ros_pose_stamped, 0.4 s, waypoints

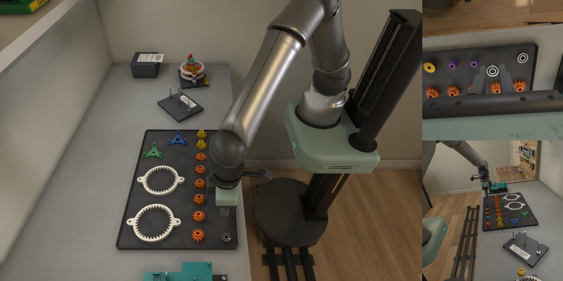R 404 400 54, 0 0 -100, 0 100 0, 21. Base. Camera 441 762 662, 0 -71 -71, -100 0 1
pose: {position: {x: 0.4038, y: 0.4001, z: 0.0544}, orientation: {x: -0.001, y: -1.000, z: -0.002, w: 0.001}}
gripper: {position: 0.0210}
base: {forward: 0.0000, left: 0.0000, turn_left: 0.000}

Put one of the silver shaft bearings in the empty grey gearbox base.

pose: {position: {x: 0.4470, y: 0.2683, z: 0.0848}, orientation: {x: -0.001, y: -1.000, z: 0.002, w: 0.001}}
gripper: {position: 0.0100}
base: {forward: 0.0000, left: -0.0001, turn_left: 0.000}
